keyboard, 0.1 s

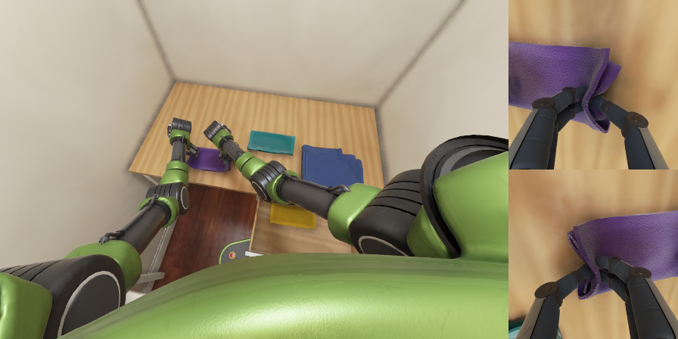R -136 855 472, -20 98 4, -97 -20 14, 3, tips 0 -9 145, 12 11 146, -12 9 147. L -329 853 500, 20 98 -2, -97 20 15, 3, tips 0 5 144, 12 -15 147, -12 -14 147. Base. Head -12 64. Camera 1712, 0 90 44, 100 0 0

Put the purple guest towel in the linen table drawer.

R> r7 j1 x3 L> r6 l1 x3
